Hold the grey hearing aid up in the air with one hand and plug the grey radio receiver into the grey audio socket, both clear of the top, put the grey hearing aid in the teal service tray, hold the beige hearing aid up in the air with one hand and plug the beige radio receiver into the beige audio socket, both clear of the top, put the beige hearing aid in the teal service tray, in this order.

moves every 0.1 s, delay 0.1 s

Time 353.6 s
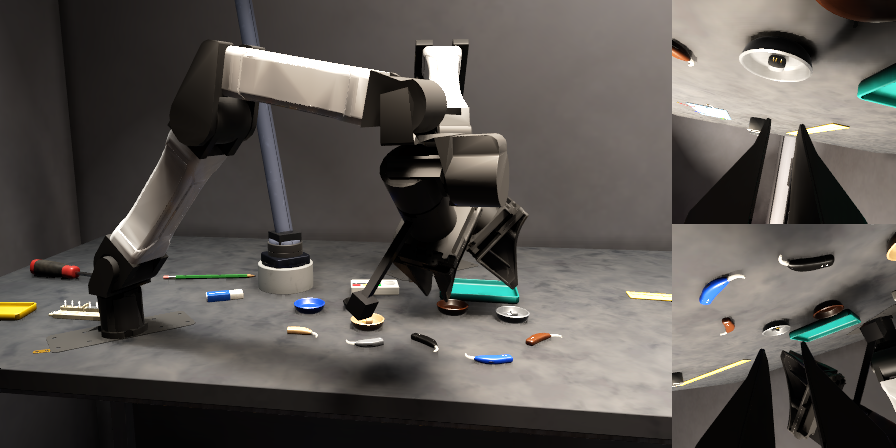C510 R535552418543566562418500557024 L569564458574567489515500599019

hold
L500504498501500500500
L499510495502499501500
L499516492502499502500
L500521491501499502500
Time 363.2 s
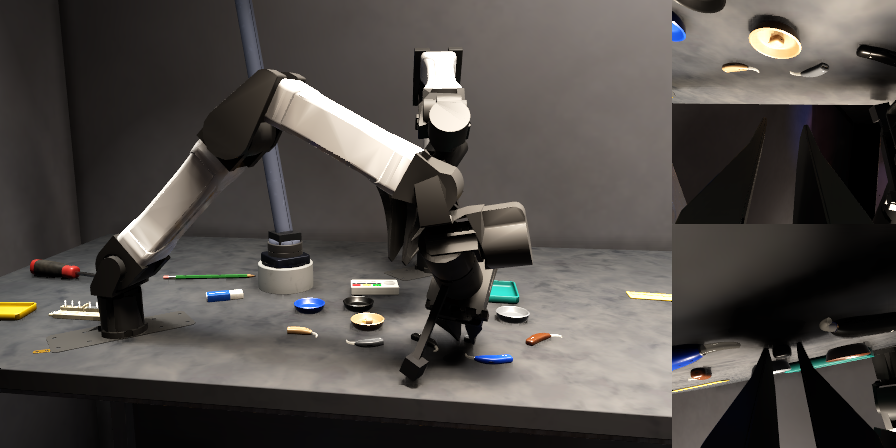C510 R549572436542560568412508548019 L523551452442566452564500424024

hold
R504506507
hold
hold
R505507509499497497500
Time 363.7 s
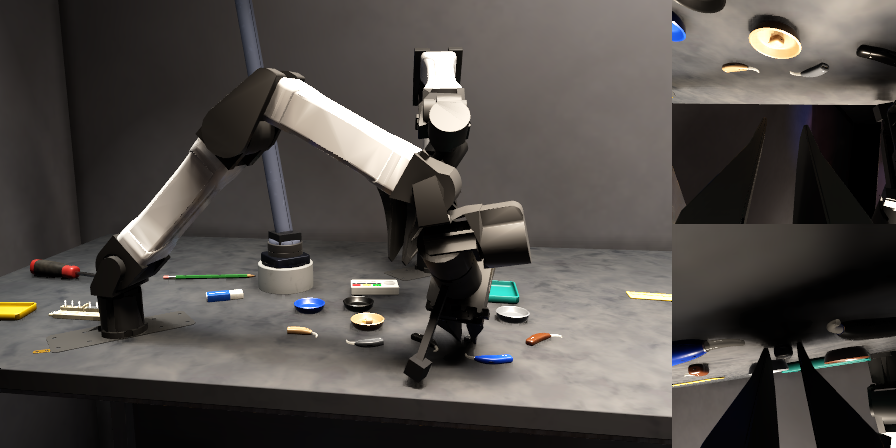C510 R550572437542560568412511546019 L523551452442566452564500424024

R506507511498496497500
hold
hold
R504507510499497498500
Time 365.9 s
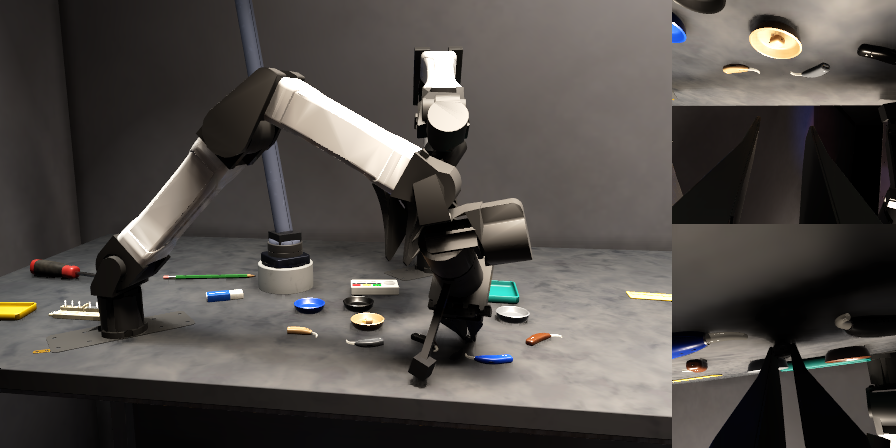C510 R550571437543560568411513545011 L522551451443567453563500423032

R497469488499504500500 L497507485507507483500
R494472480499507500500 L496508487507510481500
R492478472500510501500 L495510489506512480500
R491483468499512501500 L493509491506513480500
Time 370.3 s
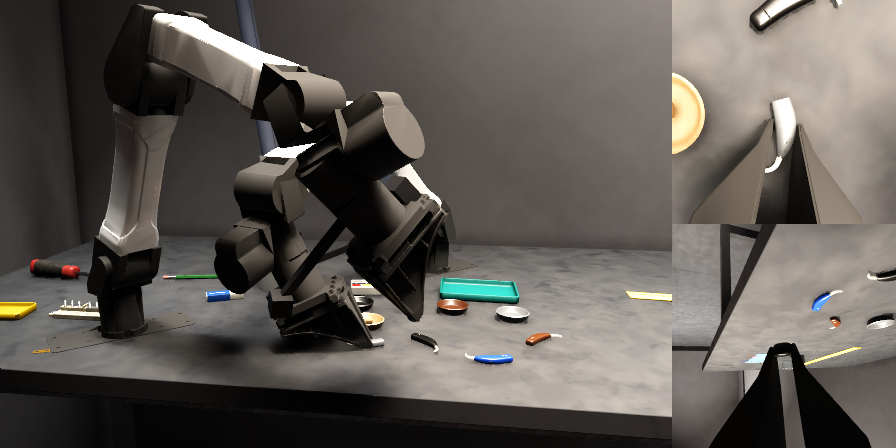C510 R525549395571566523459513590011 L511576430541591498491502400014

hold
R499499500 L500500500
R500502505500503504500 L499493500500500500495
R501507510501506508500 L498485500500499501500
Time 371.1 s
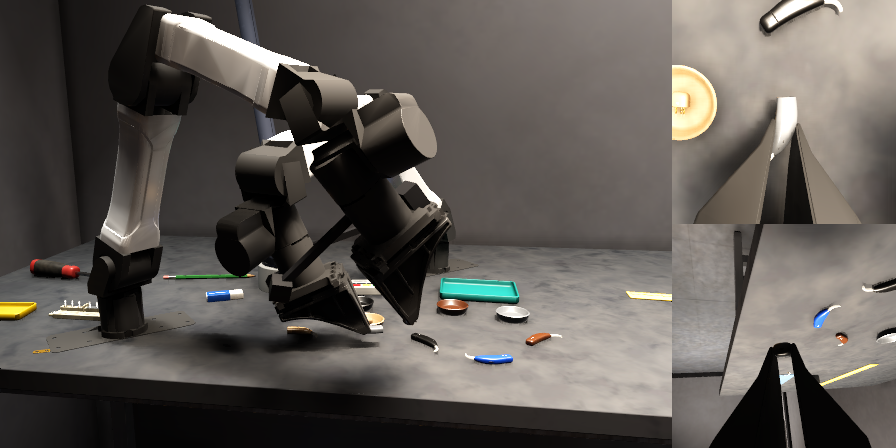C510 R524551399564575516468507595011 L511570431536593500497501400013

R493491491502509503500 L511497518502480511500
R492488488501509501500 L512501521503480511500
R490486485501508500500 L511502522503479511500
R489485485500508499500 L510502522503479511500
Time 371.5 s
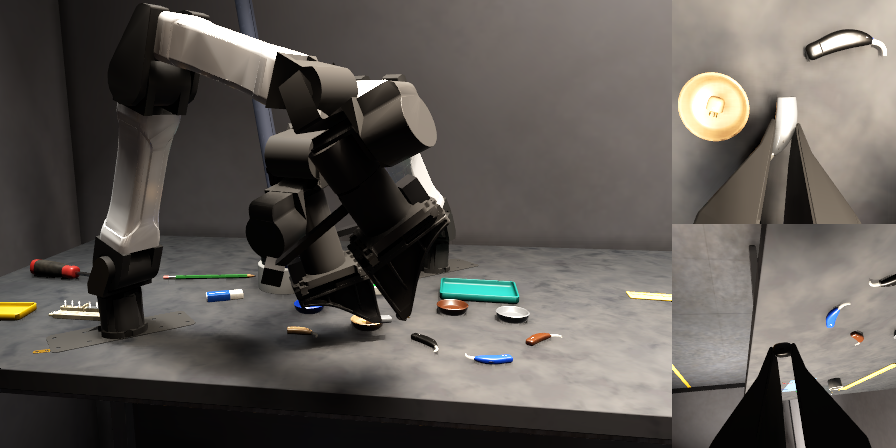C510 R522549396563577511479503598011 L515569437523597509520504402013

R489484485500508499500 L510502521504479511500
R489483488499508499500 L510501520504479510500
R490484490499508500500 L510500519504479510500
R491485492499508500500 L509499518504479509500
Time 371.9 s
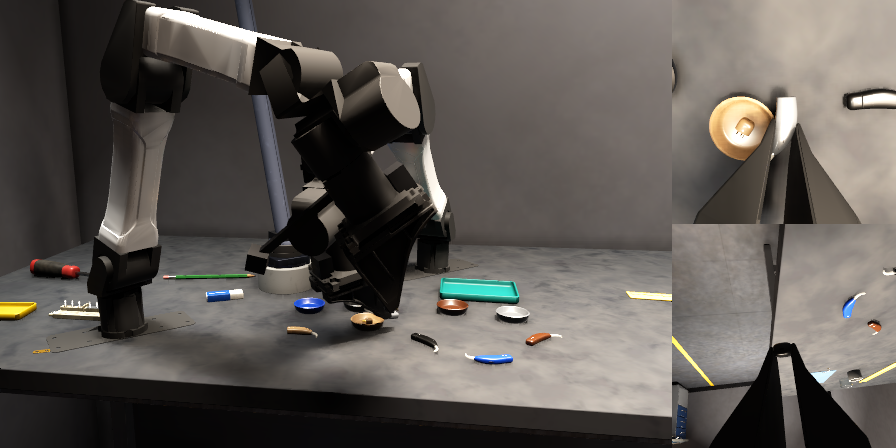C510 R518545392564577506488503599011 L518570444507598517543512410013

R493486495498508501500 L509499515504479510500
R494486498498509501500 L508499512504479510500
R494487499497510502500 L509498509504479510500
R495489503497510503500 L509497507505479509500
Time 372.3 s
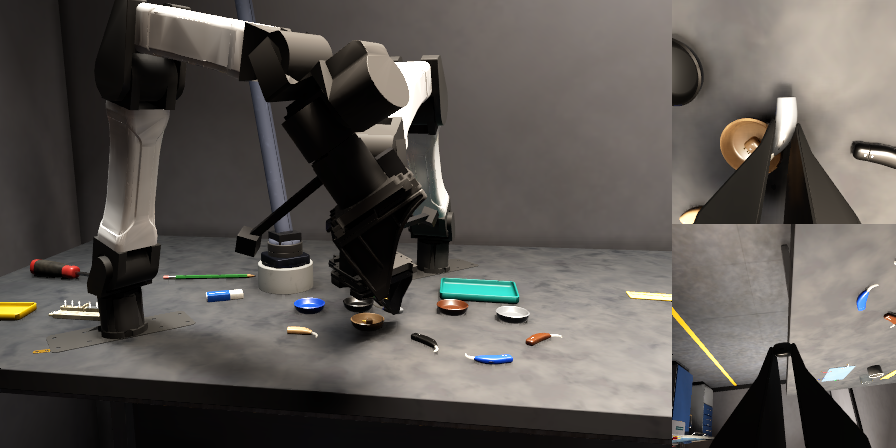C510 R515541390563578498497504600011 L521571449491597522561523424013

R496491508496509503500 L509495504505479509500
R497492512496509504500 L509494501504479509500
R496494515495509504500 L509493499504479509500
R496496518495510505500 L509492497504479509500
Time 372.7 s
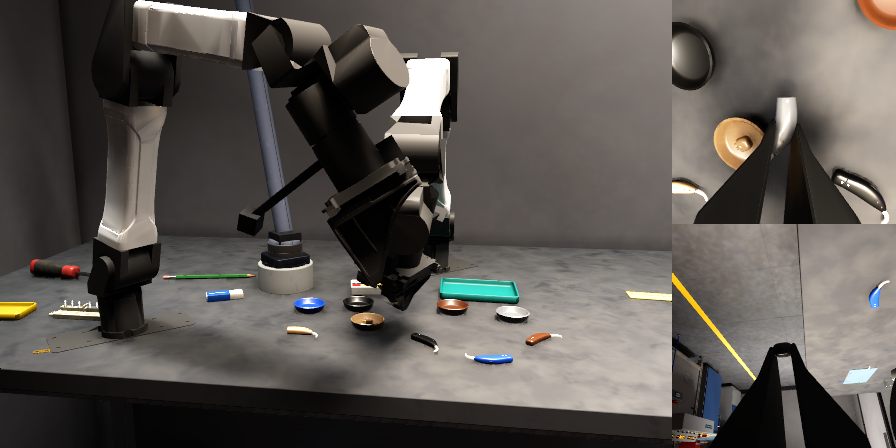C510 R514538393559580488508509599011 L524569450476594523575534443013

R496499521495510505500 L509492495505479510500
R499500524494510505500 L508492494505479510500
R500502528493510505500 L507491493505479510500
R501503532493510504500 L506489492506479509500
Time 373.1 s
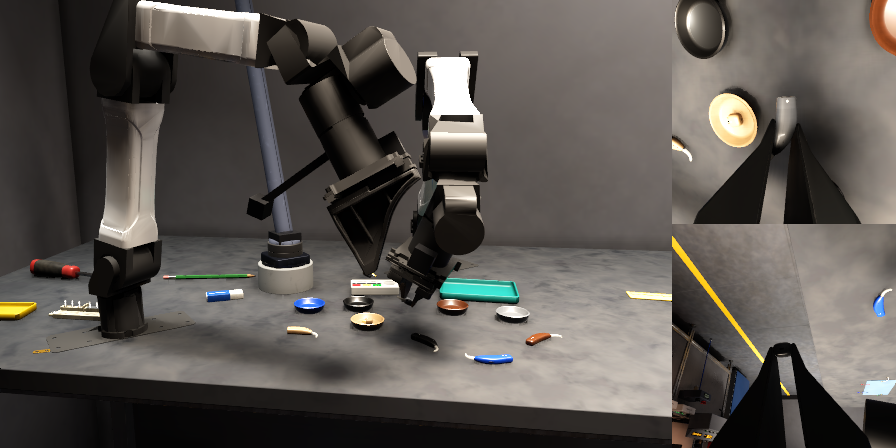C510 R514538400551582476519516597011 L527567448460589521582545465013

R500506536492509504500 L505488490507479509500
R500508539491509504500 L504489489508479509500
R501510542490508504500 L503490489508479509500
R501510544490507502500 L503490489509480509500
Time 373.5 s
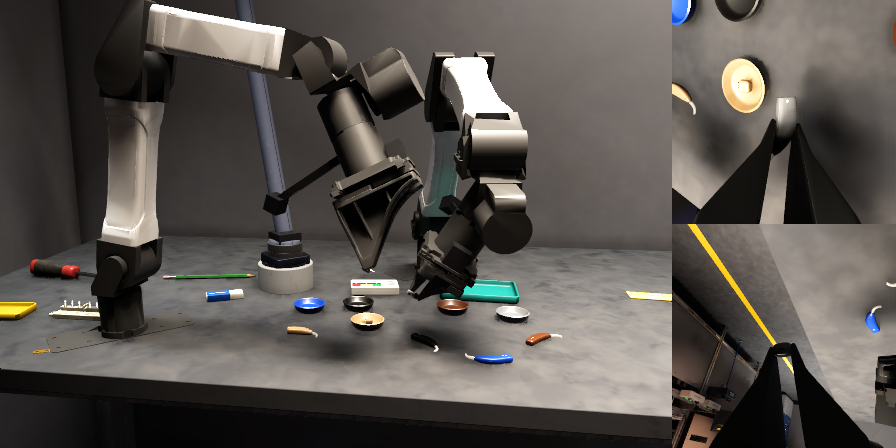C510 R514541413543583463528526592011 L529563445446583515582556489013

R499512544489506502500 L502489489509480508500
R497515543489506502500 L502489488509479508500
R498518543489505502500 L502489488509479507500
R499519544489504501500 L503490486508479507500
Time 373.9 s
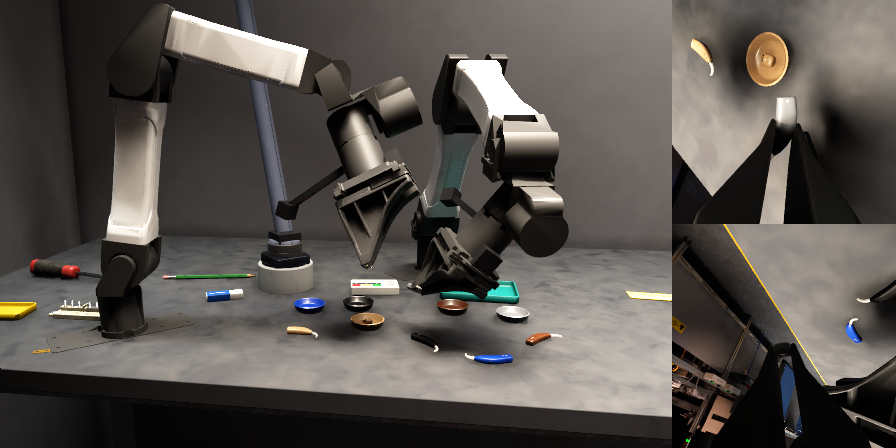C510 R514545428538578451534538586011 L530560441436576509576563514013

R500520544488503500500 L502491484508479506500
R500521542488503500500 L501491484508479506500
R502522537488502500500 L499491485508480505500
R506519531489501499500 L498491488507482504500
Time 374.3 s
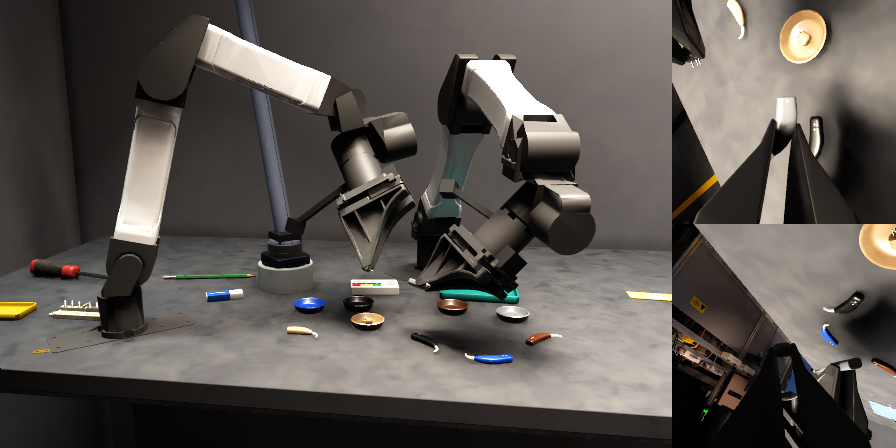C510 R514551443536571439538548579011 L530557436430571499565565538013

R514512517492500498500 L495491494504487503500
R518507505495500498500 L494493499502492502500
R515503499 L496495501
hold
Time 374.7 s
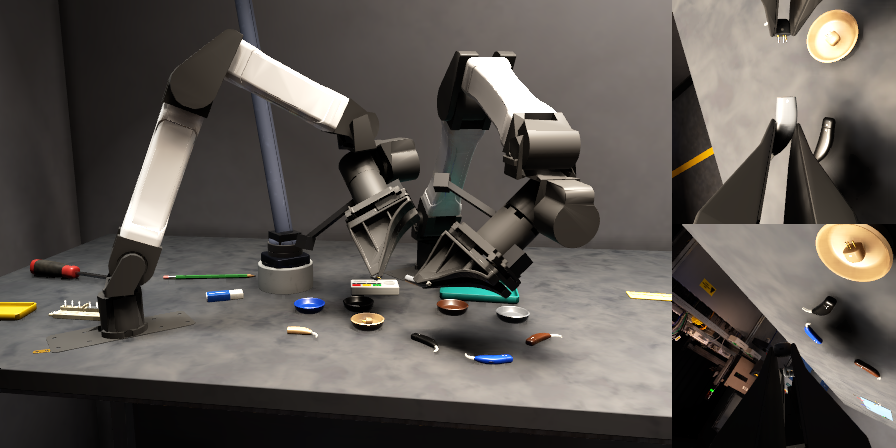C510 R518555448536565433539554574011 L529555434428569493557565551013

hold
hold
R504498499496500501500
R506496499493501501500
R508495496492501501500
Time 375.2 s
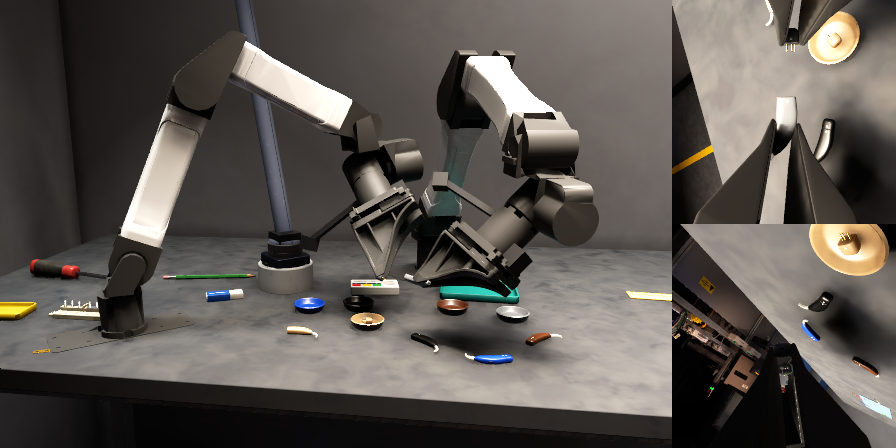C510 R519555448537564433539555574011 L529555434428569493557564551013

R507495495493501501500
R508496495495501500500
R509498496
R509500496
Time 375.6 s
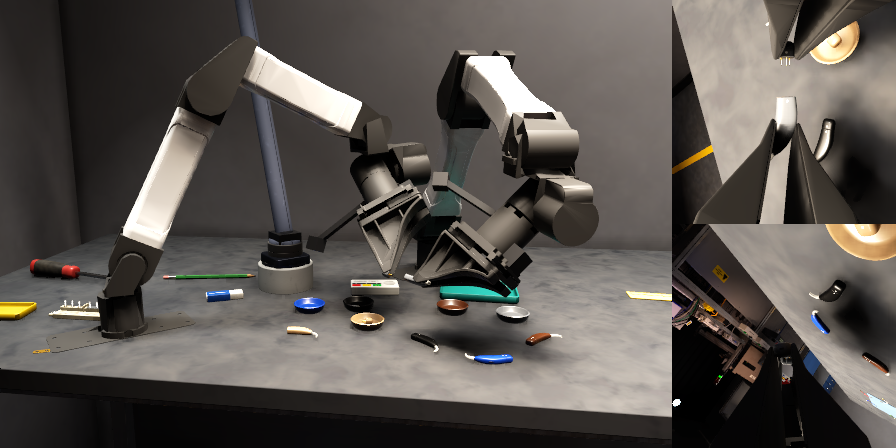C510 R522554446534559427540561568011 L529555434428569493557564551013

R507500496
R504500496
hold
hold
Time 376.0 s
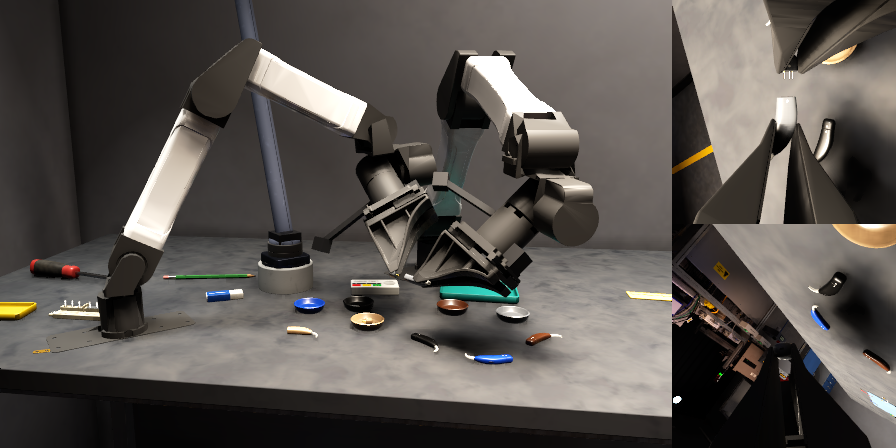C510 R524554446535559427540562568011 L529555434428569493557564551013

hold
R504501497499501499500
R505501496499502499500
R506501495498502498500
R506500495498502498500
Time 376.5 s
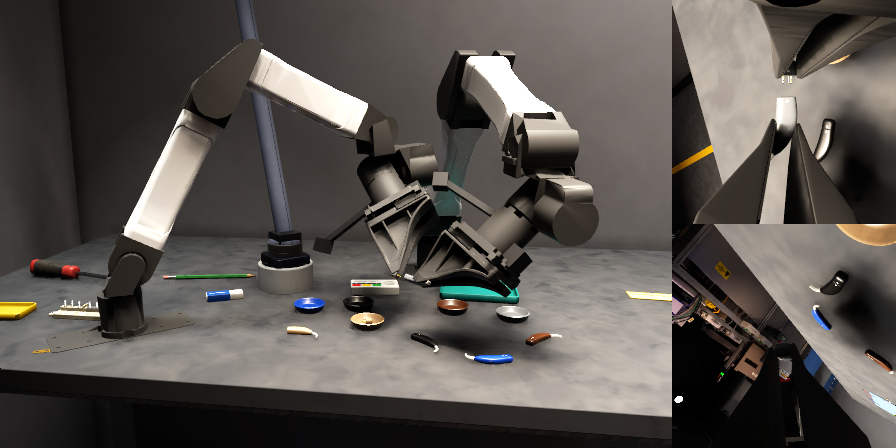C510 R524554445534558426541562567011 L529555434428569493557564551013

R506500496498502498500
R506500496499502498500
hold
R504500497
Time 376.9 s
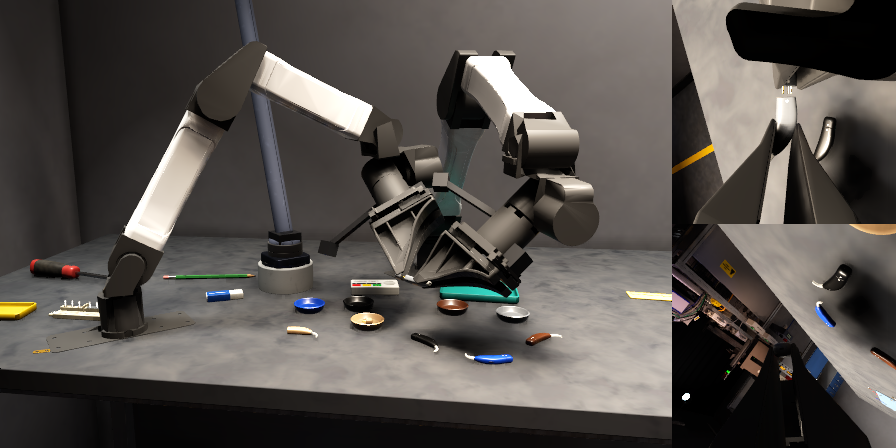C510 R526554444533556424543563565011 L529555434429569492557564551013

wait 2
R509498494499502495500 L491493509504501504500
R514496490498504492500 L484490516508502506500
R518494488497505490500 L479488521512502507500
R521492487495506489500 L475486525516502508500
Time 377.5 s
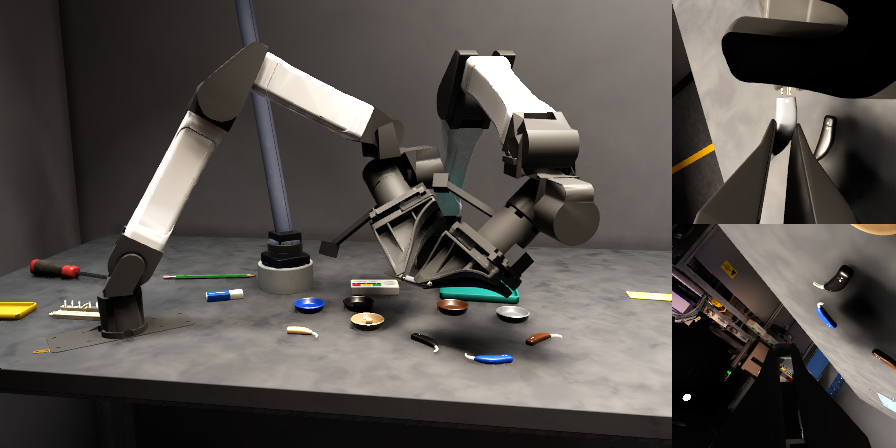C510 R526554443533556424543563565011 L529555434428569492557565551013

R522491487494505488500 L473485527518503508500
R524491487494504486500 L472484528519504509500
R525490488499504482500 L471484530516504512500
R526490488504505479500 L471485532512503515500
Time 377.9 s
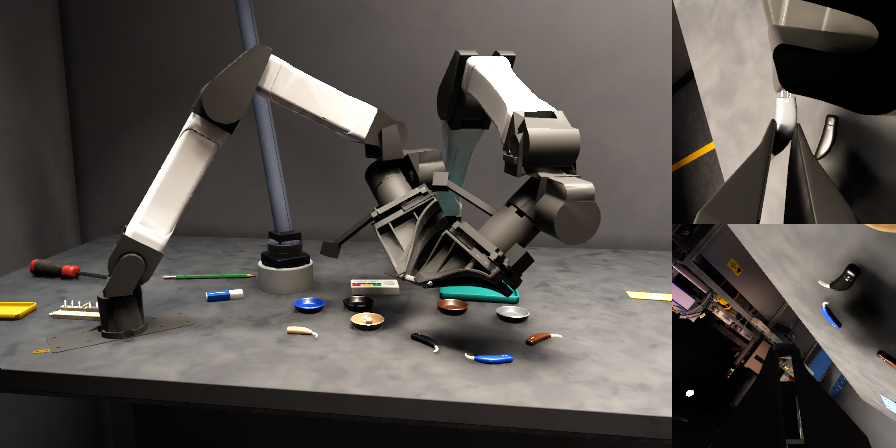C510 R526554442531554422543565562011 L528554434428569493557564552013

R526490488504506479500 L470484533512502516500
R527487487 L469481534
R528485486498506483500 L469479534518503511500
R528485486496506485500 L470478534520504509500
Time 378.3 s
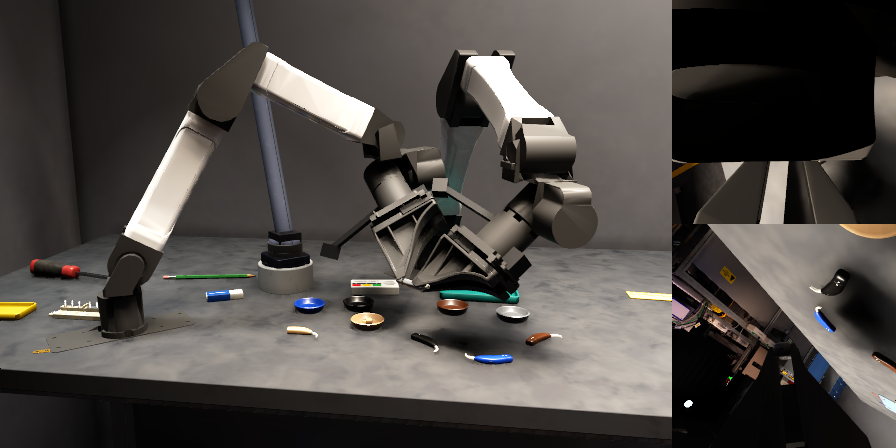C510 R526555442532557425545561565011 L527555434427567490555568549013

R528485486494506485500 L471478533522503509500
R528487486493506484500 L472480531522502509500
R526490487494504485500 L474483528520501509500
R522492489496502488500 L477486524518501508500
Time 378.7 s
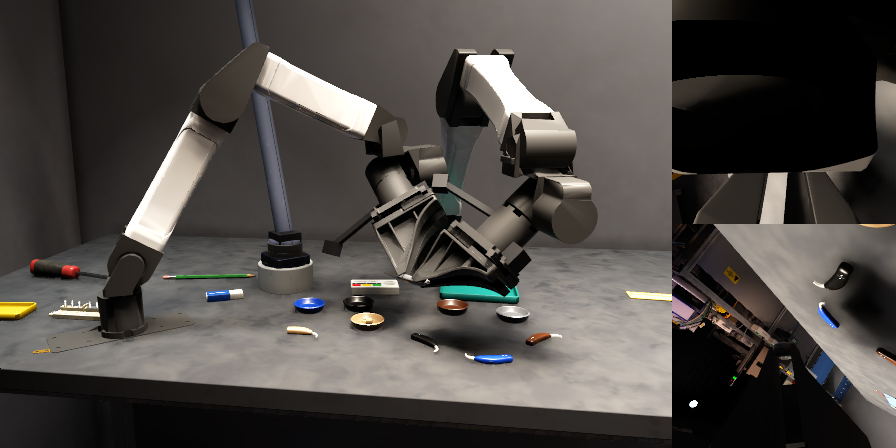C510 R526554442531556423546561564011 L528554434427568491556567548013

R516495493497501491500 L484491518514500506500
R510498497497500495500 L492495510510499503500
R504500500498499498500 L499498503506498501500
R499500503498498501500 L504500498503497499500
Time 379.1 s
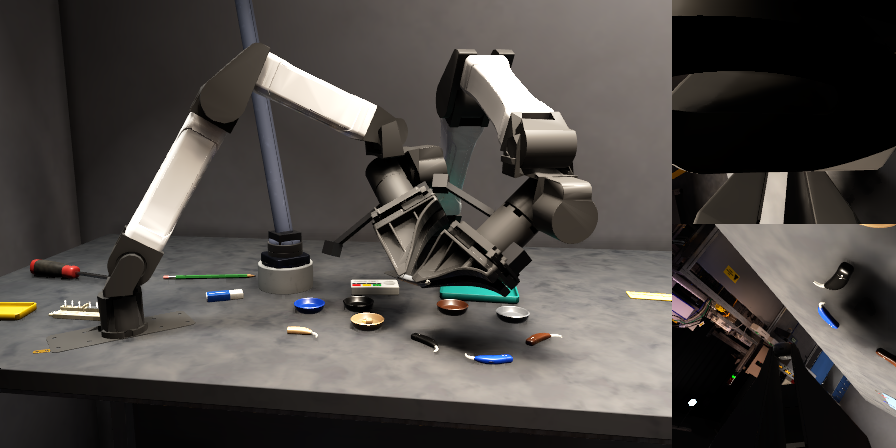C510 R526554443531557424545561565011 L528555434427568491556567549013

R498500503 L504500497
L504500497
hold
hold
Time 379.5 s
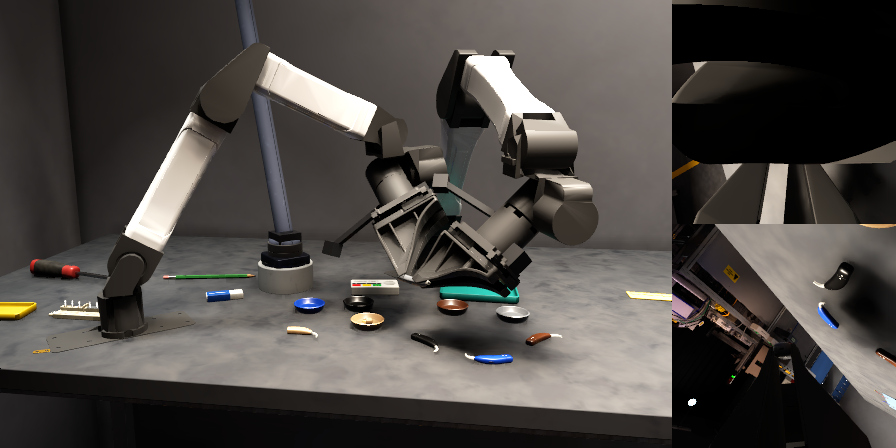C510 R526554443532557424545561565011 L529555434428568491556566549013

R497500500498499501510
R497500500498499501508
hold
hold
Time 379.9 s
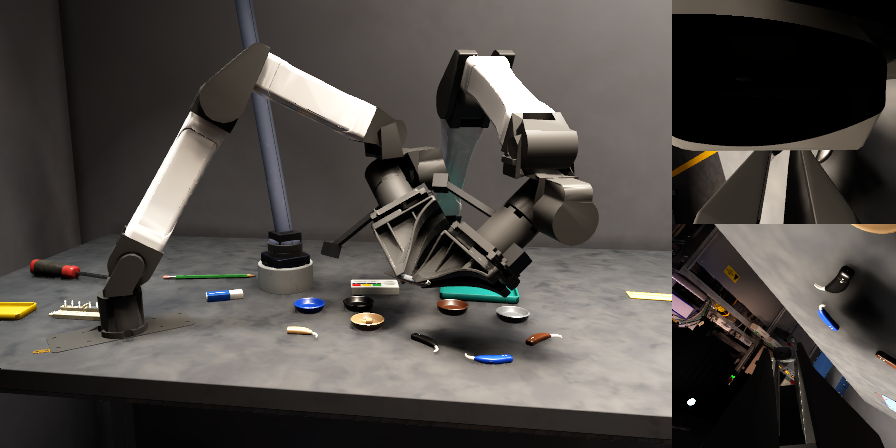C510 R526555443532557424544562565019 L529555434428568491556566550013

R498497502
R495496504499500500500
R493496505500500500500
R492496504
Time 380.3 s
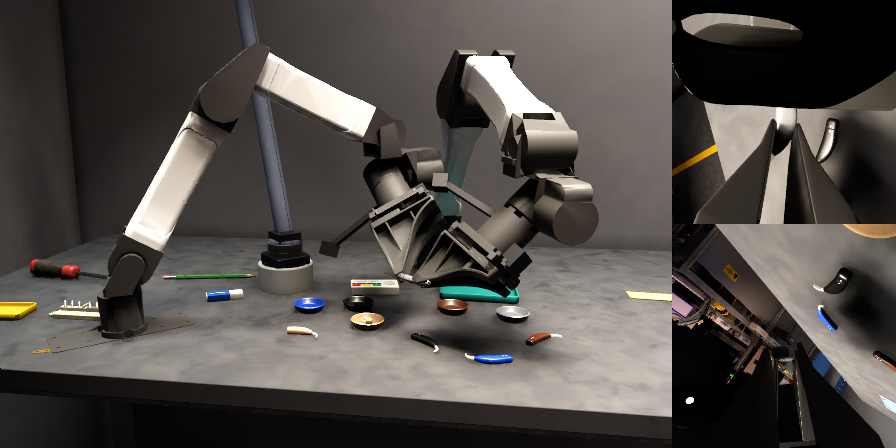C510 R525554444532557424543562565019 L529555434428568491556566551013

R494497503
hold
R498498501
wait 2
R500497499501499500500
R502497497503499500500
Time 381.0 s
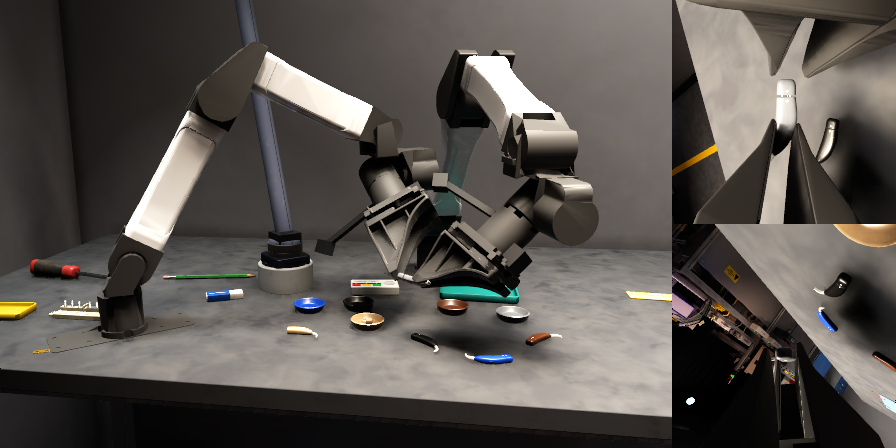C510 R524554445532557424544562565019 L529555434428568491556566551013

R505498495505498500500
R507499492506499500500
R507499492505499500500
R505499494
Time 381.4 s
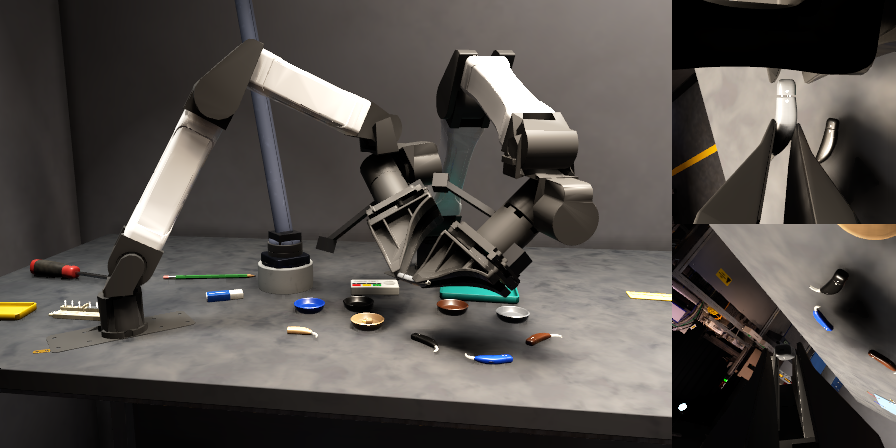C510 R525554444533560427542559569019 L529555434428568491556566551013

R504498498
hold
hold
R502497499501500499500
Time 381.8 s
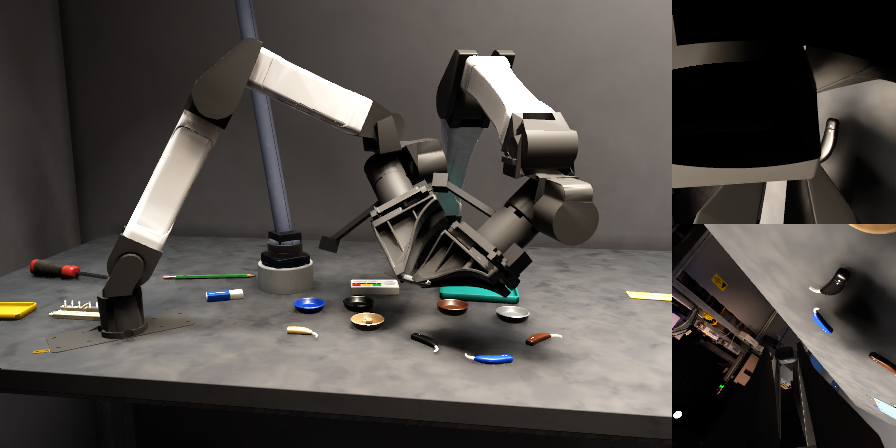C510 R526554443533562429542558570019 L529555434428568491556566551013

R501497500
R501497501
R500497502502500498500
R499497502
R499498502502500498500
hold
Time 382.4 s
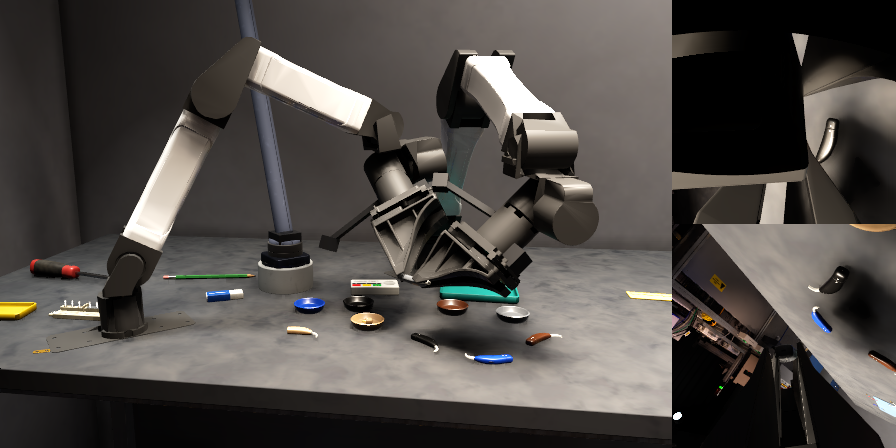C510 R526554443534562430542557571019 L529555434428568491556566551013

hold
R500500501501500499492
hold
hold
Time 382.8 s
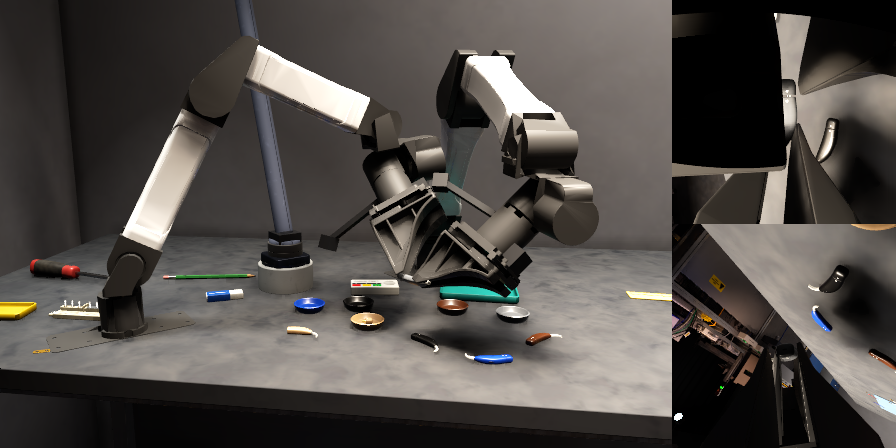C510 R526553443534563430542556571017 L529555434428568491556566551013

R500499501500500499495
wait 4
R506496497500501496500 L494497506504500502500
R512493494499502492500 L486494513508501504500
R517491494498503490500 L482492518511502505500
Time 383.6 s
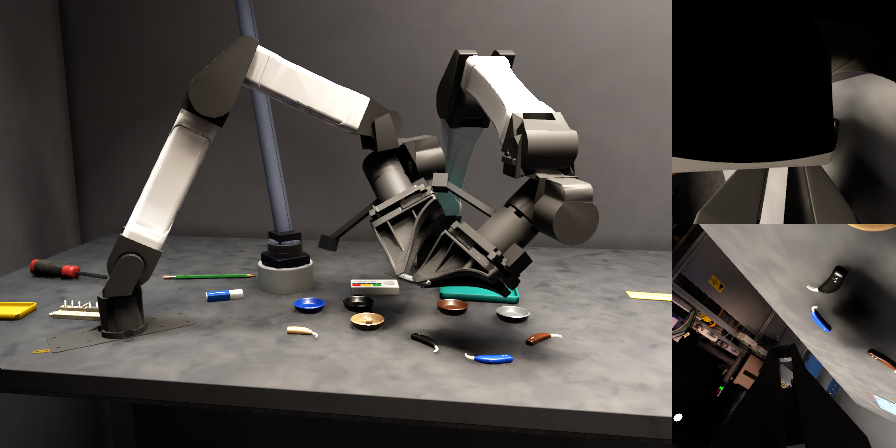C510 R526554443534563430543556571011 L528554434428568491556566551013

R520490493497504488500 L478490522513503506500
R522489492496503487500 L476489523515504507500
R523488491495503486500 L475488524516505508500
R524488491498503484500 L475488526514504510500
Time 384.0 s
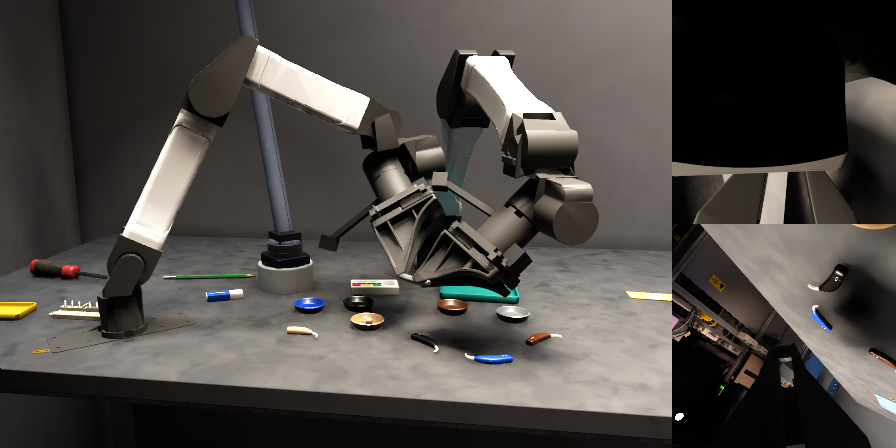C510 R526553442534562429544557570011 L528554434427568492555565552013

R525488491500503482500 L475488528512504512500
R526487490501504482500 L474488529512503512500
R527485489500505483500 L474486528513502511500
R529483487498506484500 L474483528513503508500
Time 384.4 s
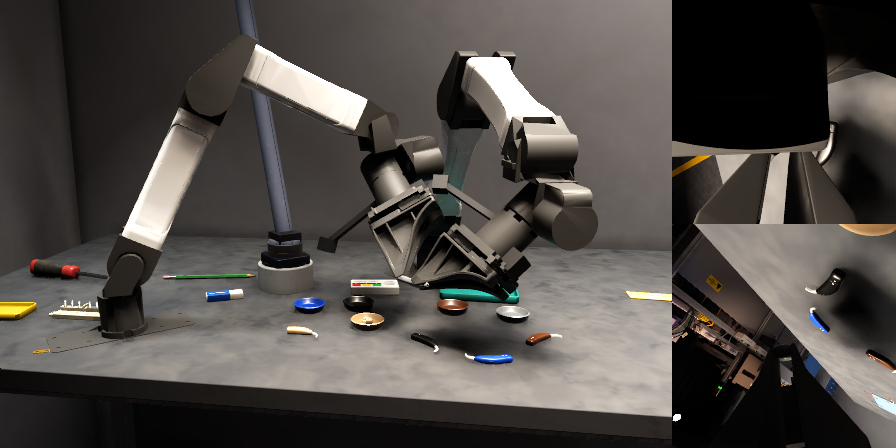C510 R526554442535563430543555571011 L527555435426567493555566551013

R530481486497506485500 L474482529515504507500
R530482487496506484500 L474483529516503508500
R530485487495507483500 L475486527517502508500
R528488488496505483500 L478489523515502507500
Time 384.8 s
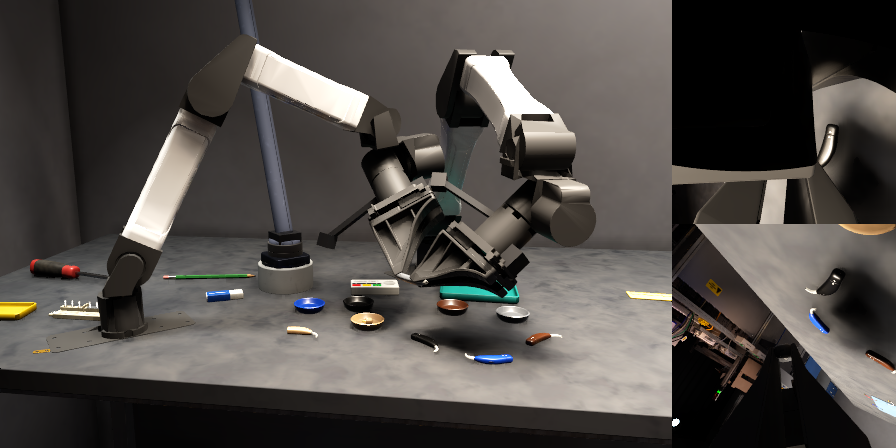C510 R525553443533564430543556571011 L527554435426567492555566551013

R525490490497503486500 L482491519512503506500
R520493493497501490500 L489494512508502503500
R513497497498499494500 L496498504504501501500
R506499500499499497500 L502501498501499499500
